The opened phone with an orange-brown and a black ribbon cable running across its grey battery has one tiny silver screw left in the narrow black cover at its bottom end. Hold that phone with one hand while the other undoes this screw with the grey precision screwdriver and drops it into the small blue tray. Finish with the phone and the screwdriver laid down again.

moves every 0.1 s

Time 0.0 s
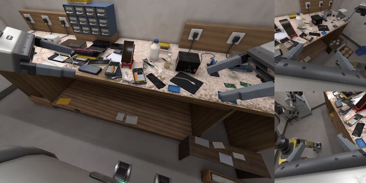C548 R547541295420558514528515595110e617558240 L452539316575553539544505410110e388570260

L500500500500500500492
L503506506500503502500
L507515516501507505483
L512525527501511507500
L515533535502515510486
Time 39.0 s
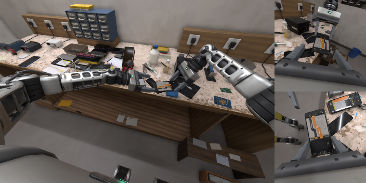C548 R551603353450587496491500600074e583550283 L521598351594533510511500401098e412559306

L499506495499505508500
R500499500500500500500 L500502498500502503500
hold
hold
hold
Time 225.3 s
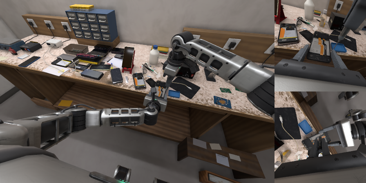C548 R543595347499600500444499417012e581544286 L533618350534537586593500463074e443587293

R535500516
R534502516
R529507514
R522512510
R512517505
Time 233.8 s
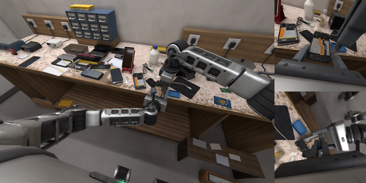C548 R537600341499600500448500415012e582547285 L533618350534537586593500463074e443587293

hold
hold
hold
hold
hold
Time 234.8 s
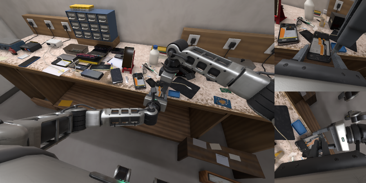C548 R537600341499600500448500415012e582547284 L533618350534537586593500463074e443587293

R500503500
R500503500
hold
hold
hold
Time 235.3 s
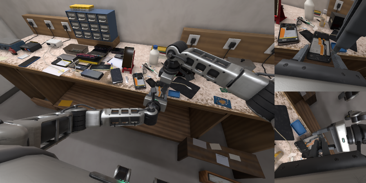C548 R537601341500600500448500415012e582548284 L533618350534537586593500463074e443587293

hold
hold
hold
hold
hold
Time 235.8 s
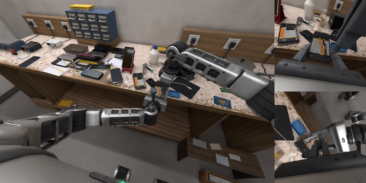C548 R537601341500600500448500415012e582548284 L533618350534537586593500463074e443587293

hold
hold
hold
hold
hold
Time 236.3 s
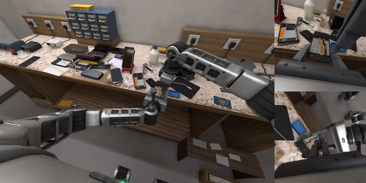C548 R537601341500600500448500415012e582548284 L533618350534537586593500463074e443587293

hold
hold
hold
hold
hold
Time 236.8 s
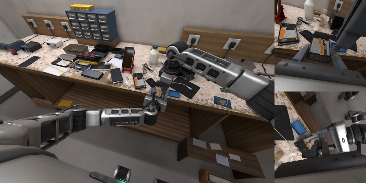C548 R537601341500600500448500415012e582548284 L533618350534537586593500463074e443587293

hold
R500502500
R500503500500499500500
R500504499500495500500
R500504499500490500500
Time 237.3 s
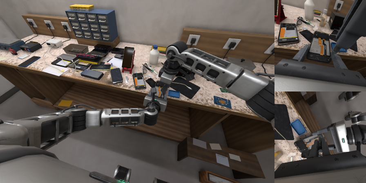C548 R537601341499600500451500413012e582548284 L533618350534537587593501464074e443587293

R500504499500484500500
R500503499500479500500
R501503499500474500500
R500503499500470500500
R500504499500468499500
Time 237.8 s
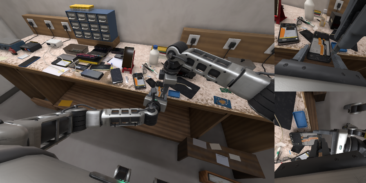C548 R537601341499600500490500401012e582547284 L533618350533537587593501464074e444587293

R500504499500467499500
R500503499500465500500
R500504499499463500500
R500504499499459500500
R500504499500455500500
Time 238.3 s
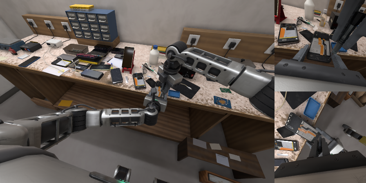C548 R536601341500600500554500416012e582545285 L533618350533537587593501464074e444587293

R501503499500451500500
R501504499500449500500
R500504499500447500500
R500504499500444500500
R500503499500443500500
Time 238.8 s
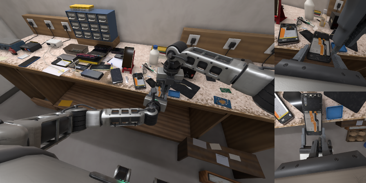C548 R537601341500600500600500496012e583543285 L533618350533537587593501464074e444587293

R500503500500444500500
R500503500500444500500
R500503499500443500500
R500503499500443500500
R500502500500444501500
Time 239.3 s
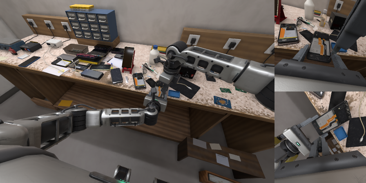C548 R537601341500600500553500585012e583541285 L533618350534537587593501464074e444587293

R500502500500444500500
R500502500500443500500
R499502499500443500500
R499502499500444500500
R499502500500446500500
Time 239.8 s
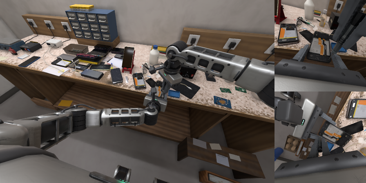C548 R537601341500600500454500589012e583539286 L533618350534537587593501464074e444587293

R500501500500447500500
R500501500500449500500
R500502499500450500500
R499502499500451500500
R499502500499452500500
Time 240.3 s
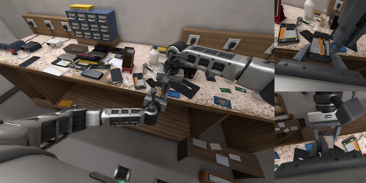C548 R537601341500600501401500515012e583538286 L533618350534537587593501464074e443587293

R499501500499453500500
R500501499500456500500
R500498499500472500500
R500496500500494500500
R499496500500523500500
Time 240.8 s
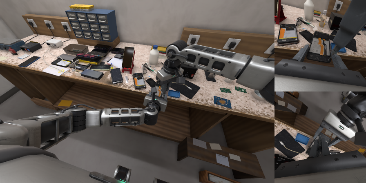C548 R537600341500600500409500459012e583537286 L533617350534537586593500463074e443587293

R500497500500546500500
R501499500500556500500
R501500500500558500500
R500500500500558500500
R500500500500558500500
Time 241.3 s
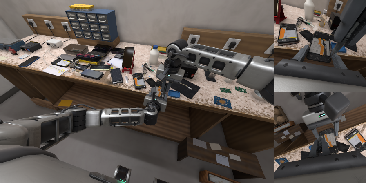C548 R537600341500600500415500553012e583538286 L533618350534537586593500463074e443587293

R500500500500558500500
R500500500500558500500
R500500500500558500500
R500500500500559500500
R500500500500559500500
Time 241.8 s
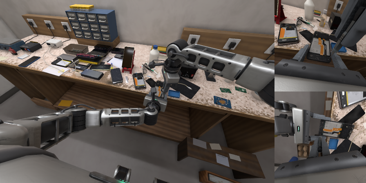C548 R537600341500600500509500600012e583539286 L533618350534537586593500463074e443587293

R500499499500558500500
R500499499500558500500
R499500500500558500500
R499500500500559500500
R500500500500559500500e499506500
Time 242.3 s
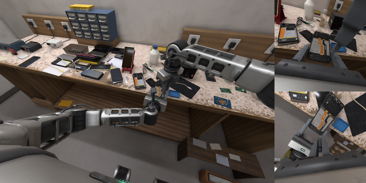C548 R537599341500600500593500537012e583540286 L533618350534537586593500463074e443587293

R500500500500558500500
R500500500499558500500
R500500500499558500500
R500500500500558500500
R500500500500559500500
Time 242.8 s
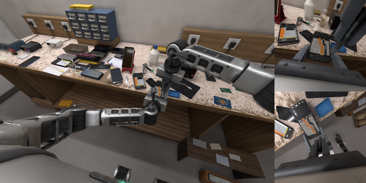C548 R537599341499600500576500435012e583543285 L533617350534537586593500463074e443587293

R500500500500559500500
R499500500500558499500
R499500499499558500500
R500500500499558500500
R501500500500555500500
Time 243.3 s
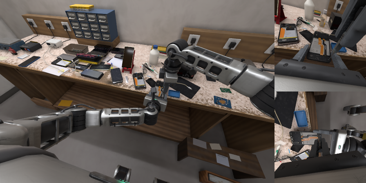C548 R537599341500600500477499403012e582545285 L533617350534537586593500463074e443587294

R500500500500534500500
R500500500500512500500
hold
hold
R500499500500500500500
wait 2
R500500500
hold
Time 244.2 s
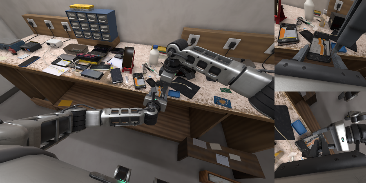C548 R537599341500600500448500415012e582545285 L533617350534537586593500463074e443587294

R500502500
R500504500
R500505499
R500504499500496500500
R500502499500476500500
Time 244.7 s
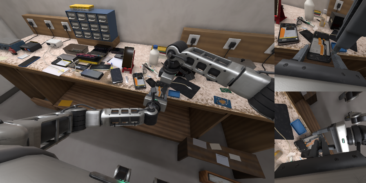C548 R537601341499600500454500411012e582546285 L533618350534537586593501464074e443587293

R500502500500454500500
R500501500500444500500
R500501499500442500500
R500501499500441500500
R500502500500441500500
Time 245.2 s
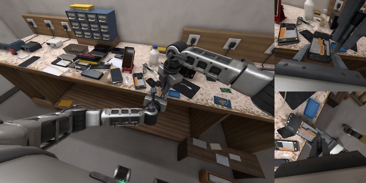C548 R537601341500600500555500416012e583544285 L533618350534537586593501464074e443587293

R500502500500442500500
R500501500501442500500
R501501499500441501500
R500501499500441501500
R500502500500442500500
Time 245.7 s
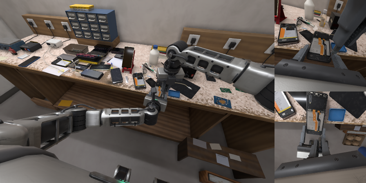C548 R537601341500600500599500510012e583542285 L533618350534537587593501464074e443587293

R500501500500442500500
R500501500500441500500
R500501500501441500500
R500501500500442501500
R500501500500442501500
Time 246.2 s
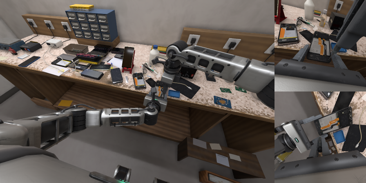C548 R537601341500600500537501593012e583540286 L533618350534537587593501464074e443587294

R499501500500441500500
R499501500500441500500
R499501500500441500500
R500501500500442501500
R500501500500442501500
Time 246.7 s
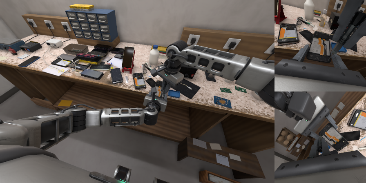C548 R537601341499600500434500575012e583539286 L533618350534537586593501463074e443587293

R500501500500441500500
R499501500501441500500
R499501499500442500500
R500501499500442500500
R500501500500445500500
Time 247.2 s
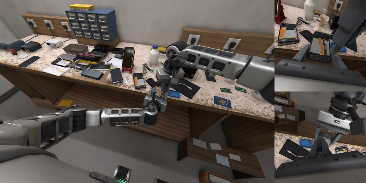C548 R537601341500600500403500476012e583537286 L533618350534537586593500463074e443587293

R500498500500466500500
R500496500500492500500
R500496500500522500500
R500497500500546500500
R500499500500556500500
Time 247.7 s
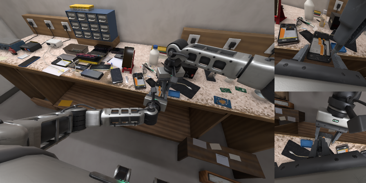C548 R537599341500600500400500502012e583537286 L533617350534537586593500463074e443587294

R500500500500558500500
R500500500500559500500
R500500500500558500500
R500500500500558500500
R500500500500558500500
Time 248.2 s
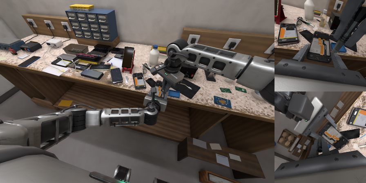C548 R537599341500600500456500590012e583538286 L533617350534537586593500463074e443587294

R500500500500558500500
R500500499500559500500
R500500499500559500500
R500499500500558500500
R500499500500558500500
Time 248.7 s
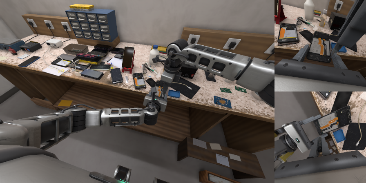C548 R537599341500600500559500580012e583539286 L533617350534537586593500463074e443587293

R499500500500558500500
R500500500500559500500
R500500500500559500500
R500500500500558500500
R499500500500558500500
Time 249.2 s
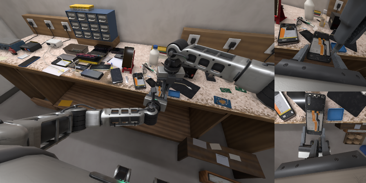C548 R537599341500600500599500484012e583540285 L533617350534537586593500463074e443587293

R499500500500558500500
R500500500499559500500
R500500500499559500500
R500500500500558500500
R500500500500558500500
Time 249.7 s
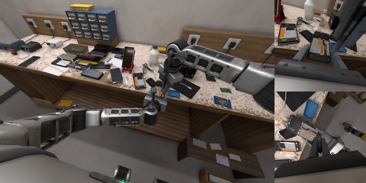C548 R537599341500600500531500405012e583542285 L533617350534537586593500463074e443587293

R500500500500558500500
R500500500500558500500
R500499500500555500500
R500500500499535500500
hold
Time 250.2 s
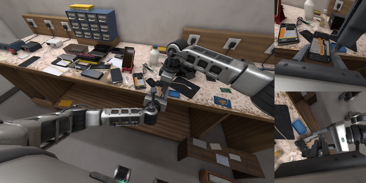C548 R537599341499600500448499414012e583544285 L533617350534537586593500463074e443587294

hold
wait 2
R500501500
R500503500
R500504499
R500504499500497500500
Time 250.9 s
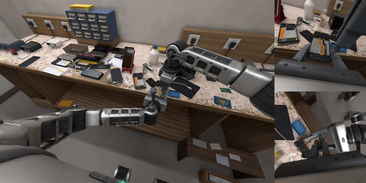C548 R537600341499600499449499414012e582545285 L533617350534537586593500463074e443587293

R501503500501476500500
R500502500501454500500
R500501499500444500500
R500501499500441500500
R500501499500441500500
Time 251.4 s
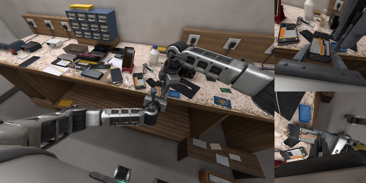C548 R537601341499600500524500403012e583543285 L533618350534537586593501464074e443587293

R500501499500441500500
R500501500500441500500
R500502500500441500500
R500502499501441500500
R500501499501441500500
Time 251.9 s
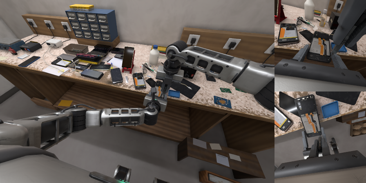C548 R537601341500600500597500477012e583541285 L533618350534537587593501464074e443587293

R501501499500441500500
R500501500500441500500
R500501500500441500500
R500501500500441500500
R500501500500441500500
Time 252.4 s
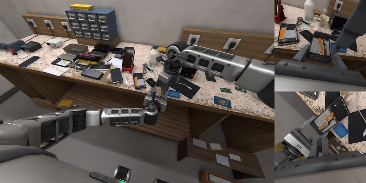C548 R537601341500600500565500576012e583539286 L533618350534537587593501464074e443587293

R500501500500441500500
R500501500500441500500
R500501500500441500500
R499501500500441500500
R499501499500441500500
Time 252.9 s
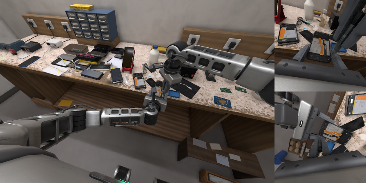C548 R537601341500600500462500592012e583538286 L533618350534537587593501464074e443587293

R499501499500441500500
R500501499500442500500
R500501500500442500500
R500501500500441500500
R500501500500441500500
